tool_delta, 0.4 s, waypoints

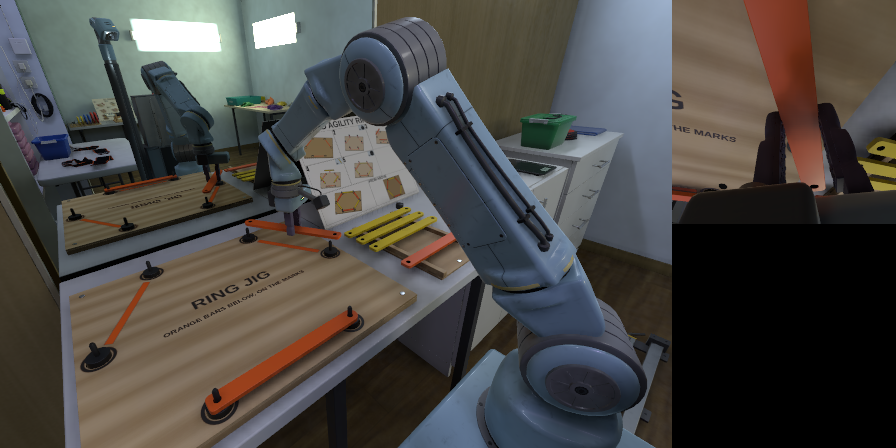R -114 329 643, 1 100 -1, 34 1 94, 24. Base. Camera 399, -1 44 90, 100 3 0

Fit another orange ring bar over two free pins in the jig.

R511497511500500500476 B500500500
